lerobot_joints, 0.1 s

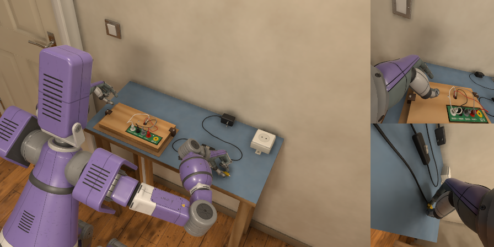R joints 61 70 -38 119 18 -91 32, 485 -450 14, -10 -66 -74, 99 -14 0, 5, tips 15 31 125, 16 59 126, 6 43 74, -10 41 66. L joints 57 34 -4 133 49 -84 72, 511 128 145, 21 -74 -64, -96 -27 0, 20, tips 15 -22 124, 15 -71 125, 7 -43 74, -10 -40 66. Torso joints 350. Base. Camera -382 -677 1202, 62 31 -72, 47 -88 3
{"right_j1.pos": 60.7, "right_j2.pos": 70.1, "right_j3.pos": -37.5, "right_j4.pos": 119.2, "right_j5.pos": 17.8, "right_j6.pos": -91.1, "right_j7.pos": 31.6, "right_grip.pos": 5, "right_thumb_x.pos": 15.3, "right_thumb_y.pos": 31.5, "right_thumb_z.pos": 124.8, "right_index_x.pos": 16.0, "right_index_y.pos": 59.4, "right_index_z.pos": 126.0, "right_middle_x.pos": 6.4, "right_middle_y.pos": 43.2, "right_middle_z.pos": 74.4, "right_ring_x.pos": -10.2, "right_ring_y.pos": 40.5, "right_ring_z.pos": 66.4, "left_j1.pos": 56.9, "left_j2.pos": 34.2, "left_j3.pos": -4.5, "left_j4.pos": 133.0, "left_j5.pos": 49.1, "left_j6.pos": -84.1, "left_j7.pos": 72.3, "left_grip.pos": 21, "left_thumb_x.pos": 14.8, "left_thumb_y.pos": -22.3, "left_thumb_z.pos": 124.1, "left_index_x.pos": 15.1, "left_index_y.pos": -71.4, "left_index_z.pos": 125.0, "left_middle_x.pos": 6.7, "left_middle_y.pos": -43.3, "left_middle_z.pos": 74.1, "left_ring_x.pos": -10.0, "left_ring_y.pos": -40.5, "left_ring_z.pos": 65.7, "t1.pos": 350.0, "forward.pos": 0.0, "left.pos": 0.0, "turn_left.pos": 0.0}

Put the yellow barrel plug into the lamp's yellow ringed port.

{"right_j1.pos": 60.7, "right_j2.pos": 70.1, "right_j3.pos": -37.5, "right_j4.pos": 119.2, "right_j5.pos": 17.8, "right_j6.pos": -91.1, "right_j7.pos": 31.6, "right_grip.pos": 0, "right_thumb_x.pos": 15.3, "right_thumb_y.pos": 37.1, "right_thumb_z.pos": 124.8, "right_index_x.pos": 17.0, "right_index_y.pos": 52.9, "right_index_z.pos": 126.0, "right_middle_x.pos": 6.3, "right_middle_y.pos": 43.1, "right_middle_z.pos": 74.3, "right_ring_x.pos": -10.2, "right_ring_y.pos": 40.5, "right_ring_z.pos": 66.3, "left_j1.pos": 56.9, "left_j2.pos": 34.2, "left_j3.pos": -4.5, "left_j4.pos": 133.0, "left_j5.pos": 49.1, "left_j6.pos": -84.1, "left_j7.pos": 72.3, "left_grip.pos": 21, "left_thumb_x.pos": 15.1, "left_thumb_y.pos": -23.1, "left_thumb_z.pos": 124.1, "left_index_x.pos": 14.3, "left_index_y.pos": -71.8, "left_index_z.pos": 125.0, "left_middle_x.pos": 6.6, "left_middle_y.pos": -43.4, "left_middle_z.pos": 74.3, "left_ring_x.pos": -10.0, "left_ring_y.pos": -40.3, "left_ring_z.pos": 65.4, "t1.pos": 350.0, "forward.pos": -0.1, "left.pos": 0.0, "turn_left.pos": 0.0}
